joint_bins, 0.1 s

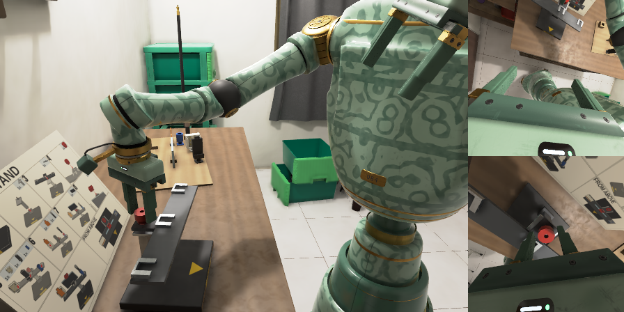R joints 67 19 -44 57 91 -127 -129, 602 -236 943, -1 -1 -100, 28 -96 1, 44. L joints 107 42 -63 131 -107 106 29, 336 84 1230, 21 -38 -90, -55 -81 21, 110. Torso joints 366. Base. Camera 801 314 1302, -57 -72 -39, -78 62 0

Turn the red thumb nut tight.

128 128 128 128 128 129 139 61 128 128 128 128 128 128 128 255 128 128 128 128
